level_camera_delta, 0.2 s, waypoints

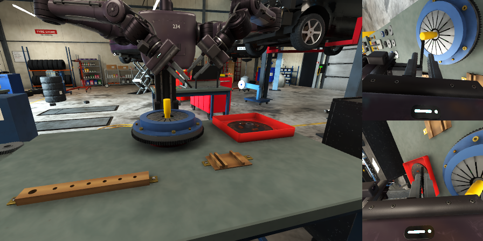R 9 39 602, 71 71 -4, -70 71 8, 5. L 44 21 650, -70 71 8, 70 71 -8, 20. Base. Camera 1135, 0 29 96, 100 1 0

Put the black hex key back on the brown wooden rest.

R499500500500500500495 L485514502500500500500 B500500500
